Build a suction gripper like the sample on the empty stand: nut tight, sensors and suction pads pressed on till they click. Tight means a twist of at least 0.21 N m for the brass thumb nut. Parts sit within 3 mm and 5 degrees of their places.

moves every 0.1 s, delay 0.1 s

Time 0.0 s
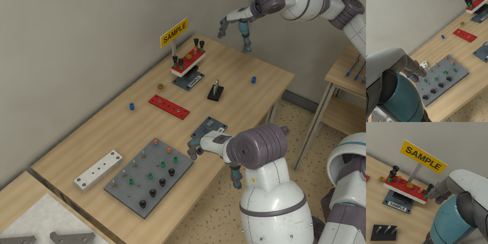C549 R547707546500600500429500571119t521486652i530630654m506630655e664693575 L518697382499600500571501429119t521514652i530370654m506370654e566724292

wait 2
Ri501500500m501500500
Ri503500500m502500500
Rm503500500
Ri502501500
hold
Ri501500500
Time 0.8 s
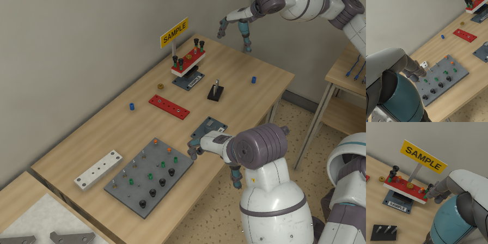C549 R547707546500600500429500571119t521486652i533630654m509630655e664693575 L518697382500600500571501429119t521514652i530370654m506370654e566724292

hold
Ri500497501
R499506500500499500500t500503501i500494501m500496500
R496515500500497500500t500507501i500491501m500493500
R493527500500494500500t500510501i500490500m500490500
R491538499500492500500t500510501i500490500m500490500
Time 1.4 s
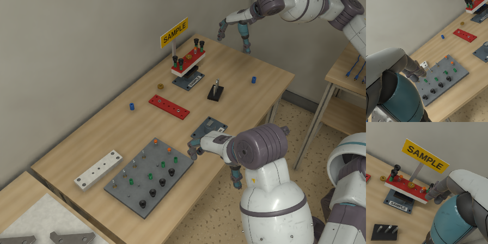C549 R546711546500600500427500568111t521492653i533621655m509625654e664697576 L518697382499600500571501430119t521514652i530370654m506370654e566724292

R489546499500491500500t500510500i500490500m500489500e502526506
R488549499500490500500t500510500i500490500m500489500e501527505
R488549499500490500500t500510500i500490500m500489500e502528505
R488550499499490501500t500510500i500496500m500490500e501530504
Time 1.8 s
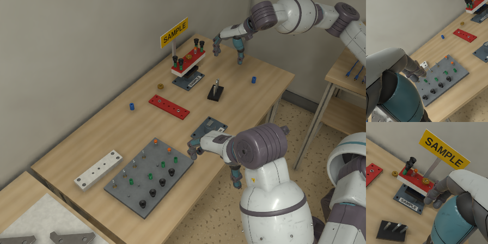C549 R541731545500600501418500557084t522505653i533608655m509611654e664709578 L518697382500600500571501429119t521514652i530370654m506370654e566724292

R488549499499490501500t500504500i500496500m500495500e501529503
R489550499499490501500t500503500m500496500e501529502
R489549499500490501500t500503500e500529501
R489547499500491501500t500506500i500498500m500496500e499528500
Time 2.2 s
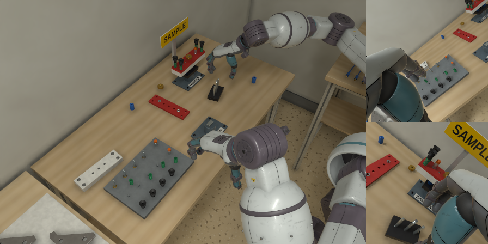C549 R536753545500600500410500544071t522511654i533603655m509603655e664721579 L518697382499600500571501429119t521514652i530370654m506370654e566724292

R491540499500493500500t500500499i500499500m501500500e500523500
R495530500500496500500t500501500i500499500m500499500e501516500
R498517500500498501500t500499500i500501500m500501500
hold
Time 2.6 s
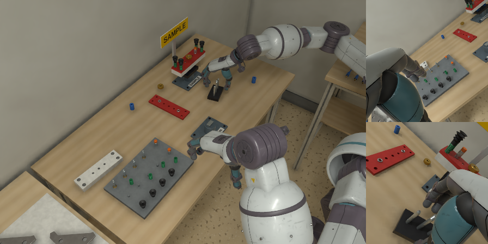C549 R533768545500600500407500536067t522514653i533602655m509601655e664728579 L518697382500600500571501429119t521514652i530370654m506370654e566724292

hold
R500500500
hold
hold
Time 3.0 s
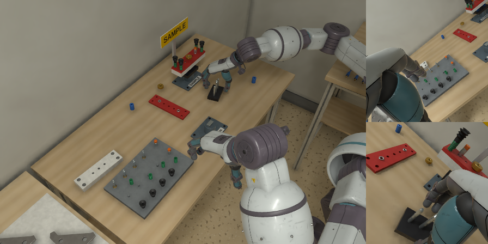C549 R533769545500600500407500536068t522514653i533602655m509602655e664729579 L518697382499600500571501430119t521514652i530370654m506370654e566724292

R500500500
R500505500
R500512501
R500515501499499499500
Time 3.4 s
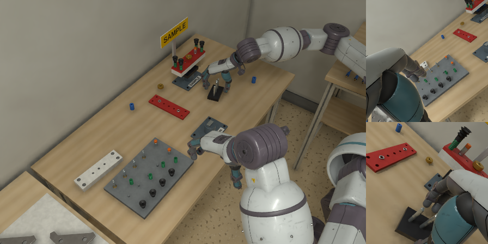C549 R533771545500600500407500536068t522514653i533602655m509602655e664730579 L518697382499600500571501430119t521514652i530370654m506370654e566724292

R500514501
R500512500500500500500
R500509499
hold
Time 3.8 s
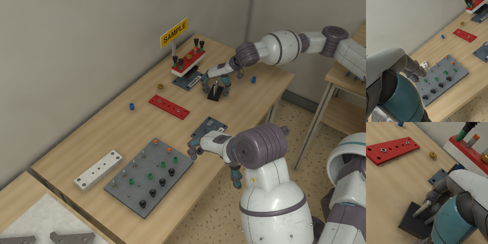C549 R533777545500600500406500535068t522514653i533603655m509602655e664733579 L518697382500600500571501430119t521514652i530370654m506370654e566724292

R500501500
hold
Rm500501500
Rt500502500i500499500m500498500
Rt500505500i500495500m500495500
hold
Rt500504500i500495500m500495500
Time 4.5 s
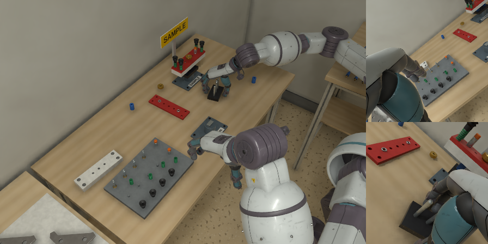C549 R533777545500600500406500535062t522517653i533600655m509599654e665733579 L518697382500600500571501429119t521514652i530370654m506370654e566724292

Rt500504500i500495500m500495500
Ri500495500m500495500
Rt500504500i500495500m500495500
Rt499504500i500494500m500501500
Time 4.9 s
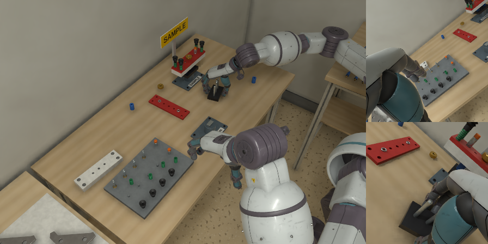C549 R533777545500600500406500535053t522521653i534596655m509594655e665733579 L518697382500600500571501430119t521514652i530370654m506370654e566724292

Rt499499500i500494500m500501500
Rt499500500i500499500m500499500
Rt501510499i500495499m500494499
R500501500t502521496i499491498m500489497
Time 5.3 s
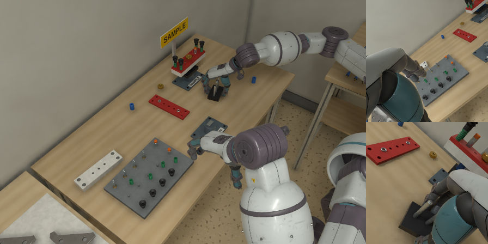C549 R533777545500600500406500535052t521521654i534593655m509594655e665733579 L518697382500600500571501430119t521514652i530370654m506370654e566724292

Rt502527494i499487497m500487496
hold
Rt502526494i499486497m499486496
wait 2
R500494500
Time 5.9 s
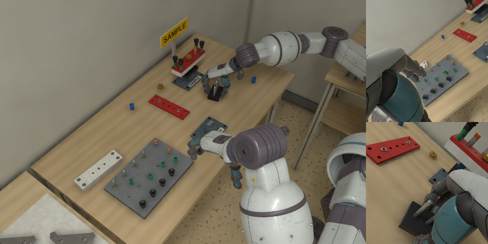C549 R533777545500600500406500535048t522524653i534592654m509592654e664733579 L518697382500600500571501430119t521514652i530370654m506370654e566724292

R500487499e498489500
R498479491500501500500
R497475480500503500500
R494477465500504500500
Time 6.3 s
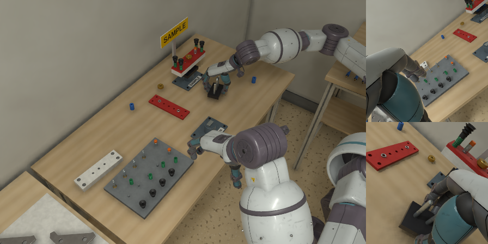C549 R532770541500600499407500537048t522524653i534592654m509592654e662729578 L518697382500600500571501429119t521514652i530370654m506370654e566724292

R492480456500506500500
R491484451500507500500e468487485
R491484450501506500500e465485482
R491484450501506500500e463486479
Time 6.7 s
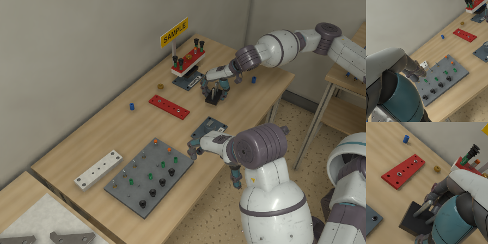C549 R528762521500600500411500546048t522524653i534592654m509592654e649724572 L518697382500600500571501430119t521514652i530370654m506370654e566724292

R491485450500507500500e463487477
R491484450500507500500e463487475
R492485450500506500500e464487473
R492489451500506500500e466488472
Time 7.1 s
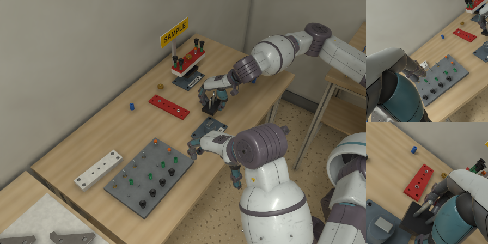C549 R525756499500600500416500554048t522524653i534592654m509592654e633719561 L518697382500600500571501430119t521514652i530370654m506370654e566724292

R492495456500505500500
R495507472500503499500
R498515489
R500512500
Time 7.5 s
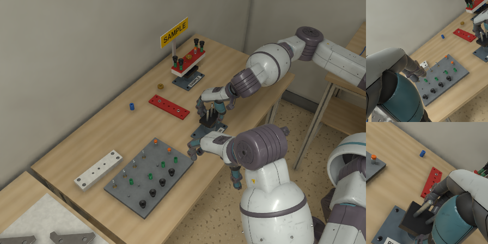C549 R522758486500600500419501559048t522524653i534592654m509592654e624719553 L518697382500600500571501430119t521514652i530370654m506370654e567724292

R501504501500500501500
hold
hold
hold
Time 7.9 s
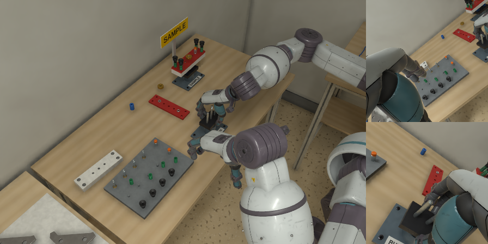C549 R523759486500600500419500559048t522524653i534592654m509592654e624719554 L518697382500600500571501430119t521514652i530370654m506370654e567724292

hold
hold
R499500501500500499500
R499501500
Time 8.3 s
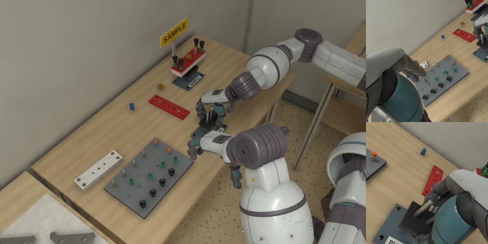C549 R522759487500600500419500559048t522524653i534592654m509592654e624719553 L518697382500600500571501429119t521514652i530370654m506370654e566724292

R499503500
R500504500
R500504500
R501504500
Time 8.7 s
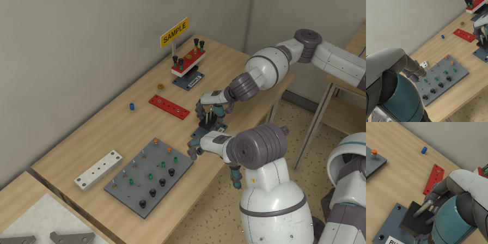C549 R522761487501600500419501559048t522524653i534592654m509592654e624721553 L518697382500600500571501429119t521514652i530370654m506370654e567724292

R500505500
R500505500
R500505500e500499500
R500504500
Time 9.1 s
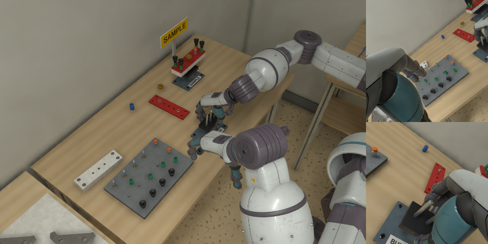C549 R522764487501600500419501559048t522523653i534592654m509592654e624722554 L518697382500600500571501430119t521514652i530370654m506370654e567724292

R500502500
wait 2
R500501500t501520496i499490498m500490497
Rt500507499i500497499m500497499
Rt500499500i500501500m500501500
hold
Ri500501500m500501500
Rt500499500
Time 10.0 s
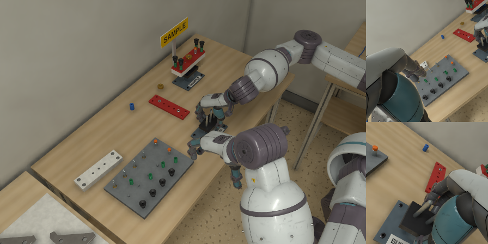C549 R522765487501600500419501559052t522521653i534594654m509594654e624722554 L518697382500600500571501429119t521514652i530370654m506370654e566724292

Rt500498500i500503500m500503500
Rt500493500i500507500m500507500
Rt500492500i500508500m500508500
Rt500495500i500505500
Rm500502500
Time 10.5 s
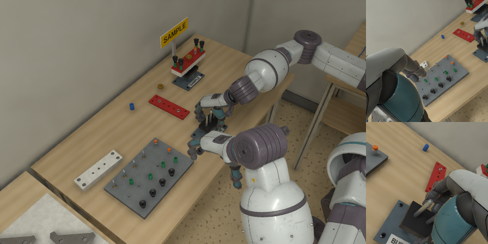C549 R522765487501600500419501559067t522514653i534602654m509602654e624722554 L518697382500600500571501430119t521514652i530370654m506370654e566724292

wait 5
R500499500
hold
R500498500
R500491500
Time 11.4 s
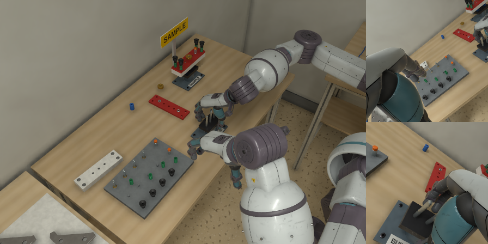C549 R522764487501600500419501559068t522514653i534602654m509602654e624721554 L518697382500600500571501429119t521514652i530370654m506370654e566724292

R502483502
R510482513
R520486527e524491521
R526494537
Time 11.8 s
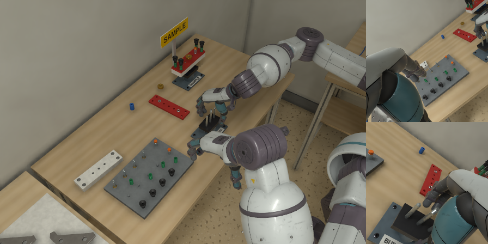C549 R526757492500600500419500559068t522514653i534602654m509602654e629718558 L518697382500600501571501430119t521514652i530370654m506370654e567724292

R529500540
R530505541
R530505541e542503527
R530505540
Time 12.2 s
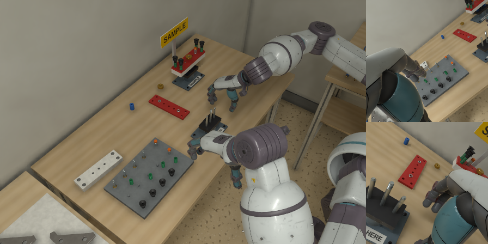C549 R539759510500600500419500559068t522514653i534602654m509602654e647720571 L518697382500600501571501429119t521514652i530370654m506370654e567724292

R530504540
R530505540e545504521
R529505541
R529504541
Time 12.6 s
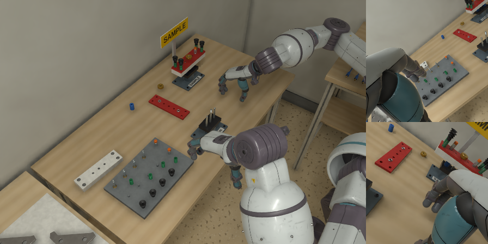C549 R552760527500600500419500559068t522514653i534602654m509602654e666722580 L518697382500600501571501429119t521514652i530370654m506370654e566724292

R530505540e546505514
R530505540e547503512
R530505540e547503510
R529504541e548504508
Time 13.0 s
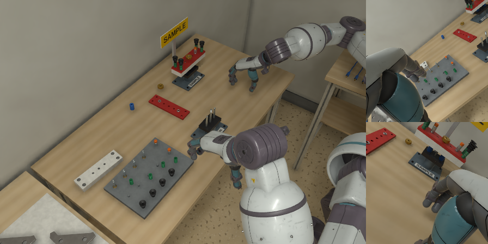C549 R565762545500600500419500559068t522514653i534602654m509602654e687725585 L518697382500600501571501429119t521514652i530370654m506370654e566724292

R529505541e548504506
R529505539e544503503
R527507535e541504502
R519508526e528504500
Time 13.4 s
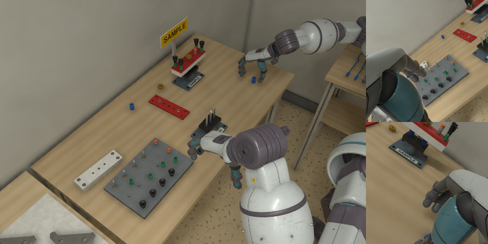C549 R577765562500600500419500559068t522514653i534602654m509602654e706726587 L518697382500600501571501429119t521514652i530370654m506370654e566724292

R511510516e518504500
R504506507
hold
hold
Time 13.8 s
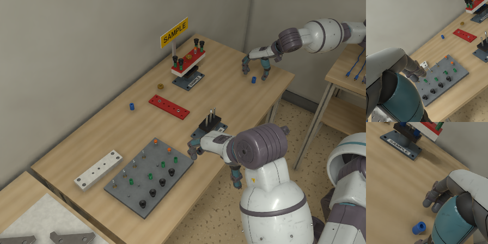C549 R580767566500600500419500559068t522514653i534602654m509602654e711727587 L518697382500600500571501430119t521514652i530370654m506370654e566724292

hold
hold
Rt500504500i500496500m500497500
Rt500508500i500493500m500493500
Rt500511500i500490500m500490500
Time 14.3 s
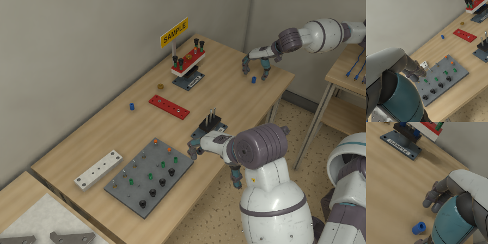C549 R580767566500600500419500559061t522517653i534598654m509599654e711727587 L518697382500600500571501429119t521514652i530370654m506370654e566724292

Rt500511500i500489500m500489500
Rt500510500i500489500m500489500
Rt500509500i500494500m500494500
Rt500503500i500496500m500495500
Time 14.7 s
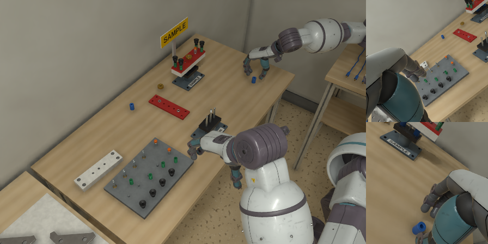C549 R580767566500600500419500559035t522530653i534585654m509586654e711727587 L518697382500600500571501429119t521514652i530370654m506370654e566724292

Rt500503500i500497500m500496500
Rt500501499i499499500m500499500
Rt500510497i499495499m500496498
Rt499502500i500499500m500499500
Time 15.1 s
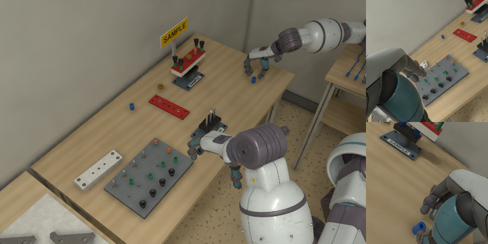C549 R580767566500600500419500559028t522534652i533583654m509583654e711727587 L518697382500600500571501429119t521514652i530370654m506370654e566724292

Rt500505499i500498499m500497499
Rt501511498i499495499m500494499
Rt500499501i500501501m500501501
Rt499494501
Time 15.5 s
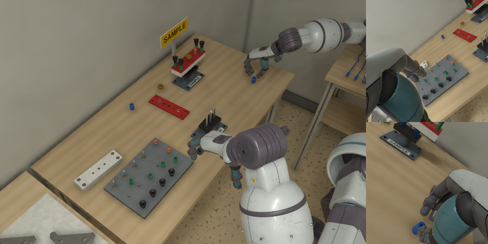C549 R580767566500600500419500559015t522542651i533579654m509578653e711727587 L518697382500600500571501429119t521514652i530370654m506370654e566724292

Rt499491502
hold
hold
R501508500500501501500
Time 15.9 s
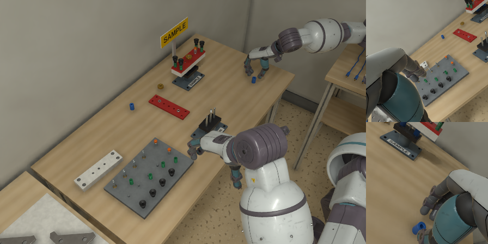C549 R580767566500600500419500559028t521534653i533582655m509582655e711727587 L518697382500600500571501430119t521514652i530370654m506370654e566724292

R501515501
R501517501
R500513500
R500507499
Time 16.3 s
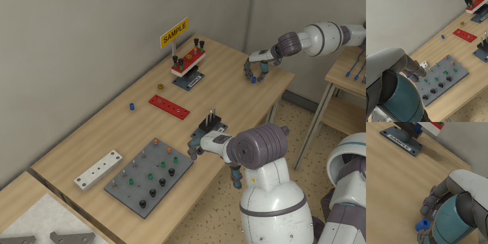C549 R581774566500600500420500560028t521533653i533582655m509582655e712731587 L518697382500600500571501429119t521514652i530370654m506370654e566724292

R500502500
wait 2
Rt500503500i500498500m500498500
Rt500506500i500495500m500495500
Ri500494500m500495500
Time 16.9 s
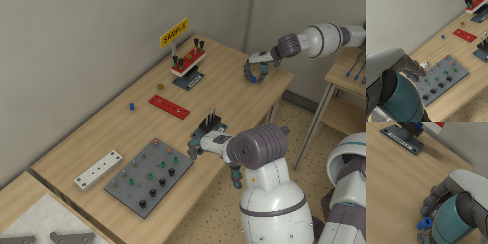C549 R581774566499600500420500560026t521535653i533581655m509581655e712731587 L518697382500600500571501429119t521514652i530370654m506370654e566724292

Rt500505500i500494500m500495500
Rt500504500i500494500m500495500
Rt500504500i500494500m500495500
Rt500499500i500499500m500494500
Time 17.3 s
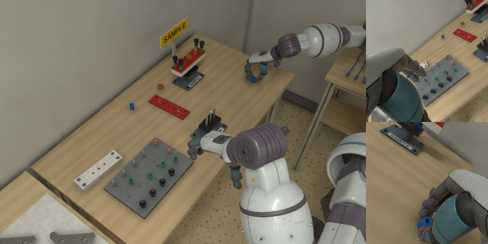C549 R581774566499600500420500560013t521540653i534574655m509574655e712731587 L518697382500600500571501429119t521514652i530370654m506370654e566724292

Rt500502499i500498499m500499499
Rt501506499i499497499m500499499
Rm500500499
hold
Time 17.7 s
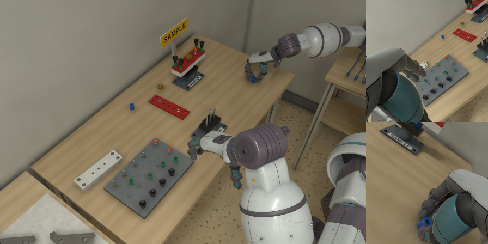C549 R581774566499600500420500560011t521541653i534573655m509573655e712731587 L518697382500600500571501429119t521514652i530370654m506370654e566724292

hold
R500494500m500498499
R499487499t500504498
R495481493
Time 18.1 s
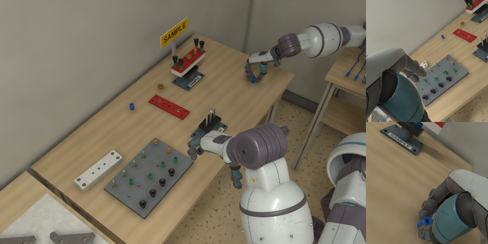C549 R581772566499600500420500560011t521541654i534573655m509573654e712730587 L518697382500600500571501429119t521514652i530370654m506370654e566724292

R489478485t500505498i500496498e483488501
R481478474e469486500
R474480465t501505499e459488499
R471483461i499497499e454490497
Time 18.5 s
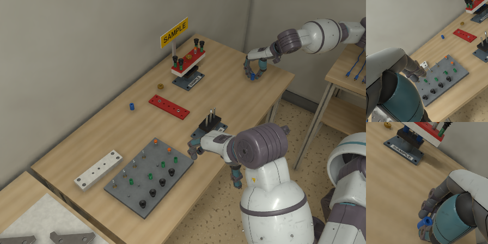C549 R575763558499600500420499560011t521541653i534572654m509573654e700725587 L518697382499600500571501430119t521514652i530370654m506370654e566724292

R470484460t501506499e452491495
R471483460e451489492
R472484460i499496499e452489490
R471483461e453488488
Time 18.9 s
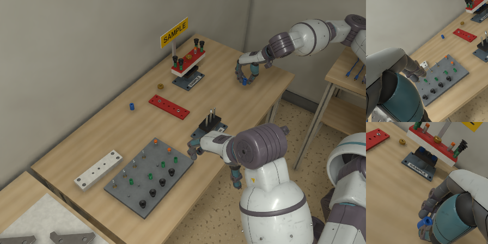C549 R562756540500600500420500560011t521542653i534573655m509573654e679720584 L518697382499600500571501430119t521514652i530370654m506370654e566724292

R471484461e452488485
R471483461e453488483
R471484460e456487482
R471484460e457486480
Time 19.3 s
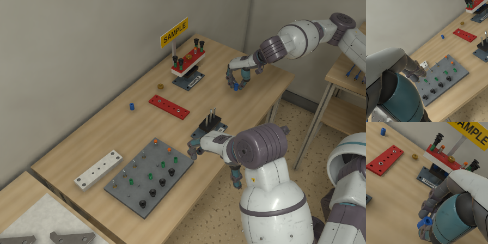C549 R550749523500600500420500560011t521542653i534573655m509573654e659715577 L518697382500600500571501430119t521514652i530370654m506370654e566724292

R471484460e457485477
R471484460
R471484461
R472485462
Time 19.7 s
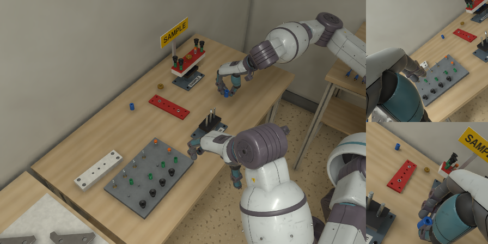C549 R537742506500600500420500560011t521542653i534573655m509573654e640709566 L518697382499600500571501430119t521514652i530370654m506370654e566724292

R475488465e467486473
R482497475e478491481
R489504485e487499489
R496505494e494505496
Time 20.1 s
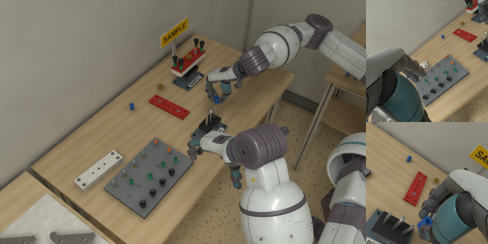C549 R527739493500600500420500560011t521542653i534573655m509573654e630706557 L518697382500600500571501430119t521514652i530370654m506370654e566724292

R499502499e498503499
hold
hold
hold
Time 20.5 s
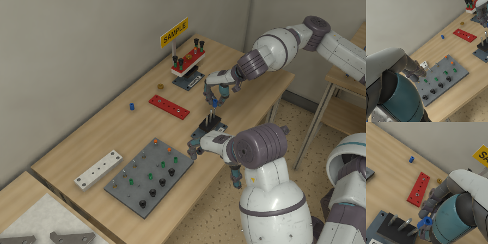C549 R527740492500600500420500560011t521542653i534573655m509573654e629707557 L518697382500600500571501429119t521514652i530370654m506370654e566724293

hold
hold
R500501501
R501502501499499501500
R501503500
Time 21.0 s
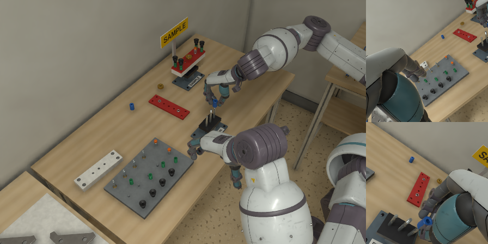C549 R527740492499600500420500559011t521542653i534573655m509573654e630708557 L518697382500600500571501430119t521514652i530370654m506370654e566724293

R501505500
R500505499
R500505500
R500505500
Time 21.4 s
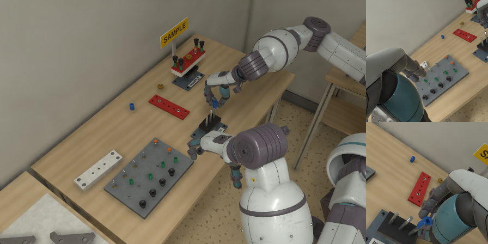C549 R527742492499600499419500559011t521542653i534573655m509573654e630709558 L518697382500600500571501430119t521514652i530370654m506370654e566724293

R500506500
hold
hold
Rt502506498
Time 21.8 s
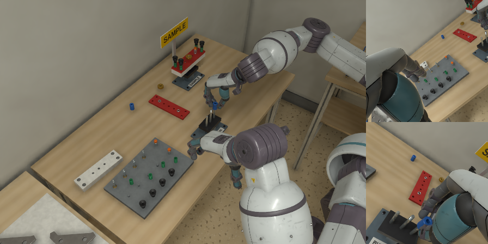C549 R527744492499600499419500559011t521542653i534573655m509573654e630710558 L518697382500600500571501430119t521514652i530370654m506370654e566724293

hold
R500501500
R500507500
R500513500
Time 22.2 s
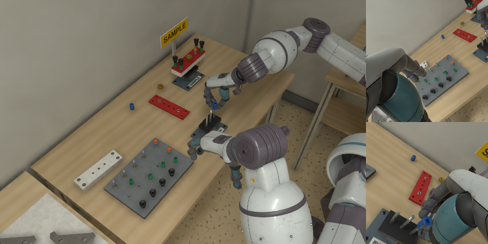C549 R527744492499600499419500559011t522542653i534573655m509573654e630711558 L518697382500600500571501429119t521514652i530370654m506370654e566724293

R500517500
R500518500e501507501
R500519500e501507501
R500518500e501507501
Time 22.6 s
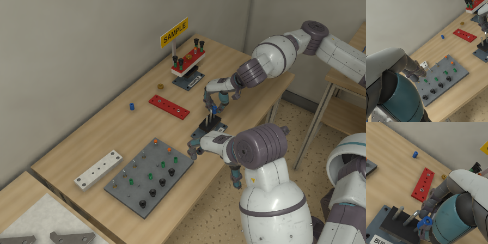C549 R527752492499600499419500559011t522542653i534573655m509573654e630714558 L518697382500600500571501429119t521514652i530370654m506370654e566724292

R500516500e500509501
R500510500
R500506500
hold
